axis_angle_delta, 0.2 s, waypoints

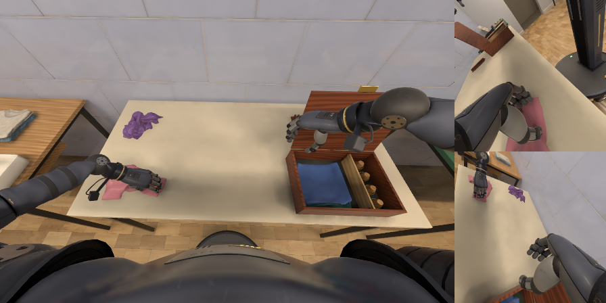R 402 -220 311, 0 0 -100, 70 71 0, 45, tips 15 17 124, 21 77 125, 4 77 125, -13 78 122, -28 79 109. L 360 343 22, 0 1 -100, 6 100 1, 54, tips 15 -12 124, 21 -82 125, 4 -82 125, -12 -82 122, -27 -84 109. Base. Head 0 57. Camera 120 0 707, 54 0 -84, 0 -100 0

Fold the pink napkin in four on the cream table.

right position: 0.0 0.0 0.0; gripper: 4.5; thumb: 0.0 0.0 0.0; index: 0.0 0.0 0.0; middle: 0.0 0.0 0.0; ring: 0.0 -0.1 0.0; little: 0.0 -0.1 0.0
left position: 0.0 0.0 -0.8; rotation: -0.05 -0.99 -0.15 0.1; gripper: 5.4; thumb: 0.0 0.0 0.0; index: 0.0 0.0 0.0; middle: 0.0 0.0 0.0; ring: 0.0 0.0 0.0; little: 0.0 0.0 0.0
base: 0.0 0.0 0.0
